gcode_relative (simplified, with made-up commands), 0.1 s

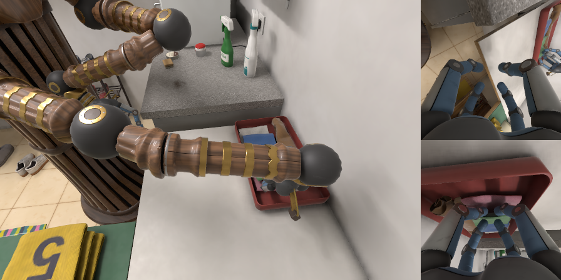R 886 -52 864, -17 47 -87, -87 34 36, 28, tips 0 -23 179, 24 0 179, 0 24 179, -24 0 179. L 345 -53 885, 67 6 -74, 46 75 47, 53, tips 0 37 179, 37 0 179, 0 -36 179, -37 0 179. Base. Camera 834 -444 1419, -26 62 -74, 94 33 -5

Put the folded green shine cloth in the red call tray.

T1 G91 G1 X0.5 Y-2.0 Z0.3 A-0.7 B-0.5 C0.0 S28.1
T2 G91 G1 X0.0 Y0.0 Z0.0 A0.0 B0.0 C0.0 S53.3
